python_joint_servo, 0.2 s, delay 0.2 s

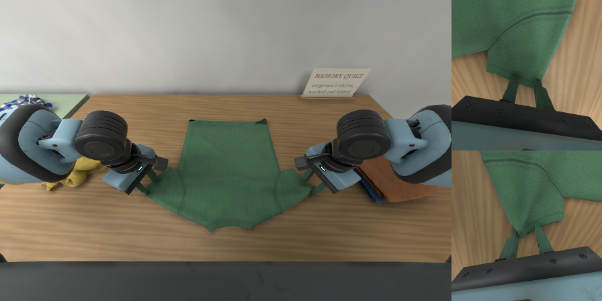R joints 120 59 -95 128 85 -86 -43, 408 -250 816, 0 -1 -100, 93 37 0, 33. L joints 118 55 -93 128 84 -86 -39, 406 223 815, 0 -1 -100, -93 38 0, 31. Torso joints 332. Base. Head 0 52. Camera 213 0 1225, 62 0 -79, 0 -100 0
right.servo_j([2.089, 1.038, -1.659, 2.239, 1.475, -1.492, -0.747])
right.gripper.move(0.033)
left.servo_j([2.053, 0.968, -1.622, 2.242, 1.466, -1.502, -0.682])
left.gripper.move(0.031)
torso.move(0.332)
base.move(0.000, 0.000, 0.000)
head.move(0.001, 0.906)

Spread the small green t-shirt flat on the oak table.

right.servo_j([2.109, 1.041, -1.639, 2.245, 1.506, -1.516, -0.747])
left.servo_j([2.073, 0.974, -1.603, 2.247, 1.497, -1.523, -0.684])
head.move(0.004, 0.906)
